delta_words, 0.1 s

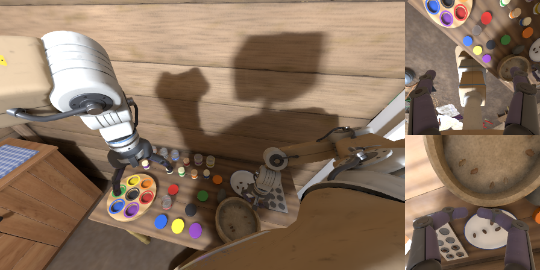R 235 670 260, 0 100 0, -84 0 55, 13, tips 0 -15 130, 0 14 131. L -166 356 205, 0 100 0, 85 0 53, 126, tips 0 75 146, 0 -74 147. Base. Head -32 42. Camera 746, 0 67 74, 100 0 0

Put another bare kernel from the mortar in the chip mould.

R left 45 down 2 near 42 tipnear 1 cw 16 close 1t500500500i500500500 L right 0 tipaway 0 B500500500
